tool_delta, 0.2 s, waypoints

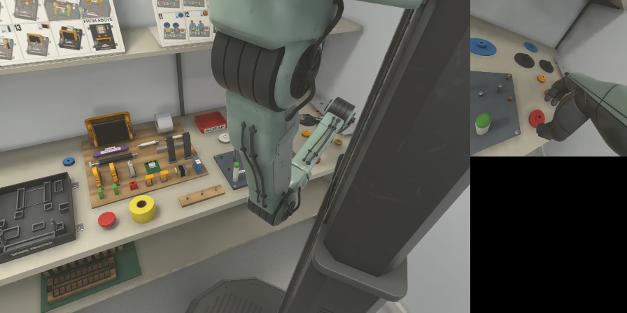R 348 674 832, 0 100 0, 31 0 95, 55, tips 19 19 149, 31 93 150, 8 94 150, -13 48 79. Base. Camera 747, 4 67 75, 100 -6 0

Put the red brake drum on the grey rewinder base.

R497502510500499504499t500500500i500500500m500500500r500500500 B500500500
